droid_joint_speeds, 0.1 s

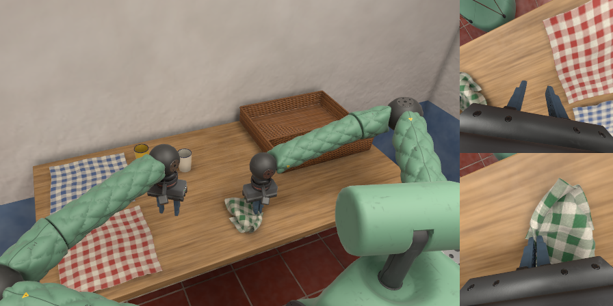R joints 100 41 -109 124 -91 75 -88, 612 -99 16, 0 0 -100, 17 98 0, 4. L joints 97 53 -92 120 95 -91 27, 659 210 124, 0 0 -100, 64 76 0, 39. Torso joints 536. Base. Camera -130 466 1019, 67 -40 -63, -48 -87 4

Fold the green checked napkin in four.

[0.00, 0.00, 0.00, 0.00, 0.00, 0.00, 0.00, 0.95, 0.00, 0.00, 0.00, 0.00, 0.00, 0.00, 0.00, 0.65, 0.000, 0.000, 0.000, 0.00]
